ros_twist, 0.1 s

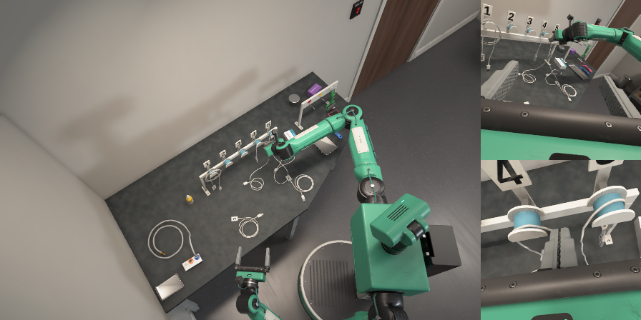R 534 -604 1023, 45 -59 -67, -80 -60 -1, 2. L 571 16 1188, -7 -99 -7, -96 5 26, 110. Camera 524 325 2578, 8 -47 -88, -100 -6 -6

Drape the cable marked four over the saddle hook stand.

right_twist: {linear: {x: 0.000, y: 0.000, z: 0.000}, angular: {x: 0.00, y: 0.00, z: 0.00}}
right_gripper: {position: 0.003}
left_twist: {linear: {x: 0.000, y: 0.000, z: 0.000}, angular: {x: 0.00, y: 0.00, z: 0.00}}
left_gripper: {position: 0.110}
